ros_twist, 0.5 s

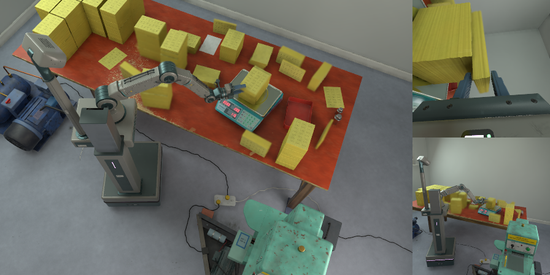R 222 -800 263, 25 -97 2, -2 1 100, 39. Base. Camera -993 -492 1940, 46 -4 -89, -2 -100 3

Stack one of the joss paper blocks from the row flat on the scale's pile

twist: {linear: {x: -0.066, y: 0.019, z: 0.013}, angular: {x: 0.00, y: 0.00, z: 0.00}}
gripper: {position: 0.039}
cmd_vel: {linear: {x: 0.000, y: 0.000}, angular: {z: 0.000}}
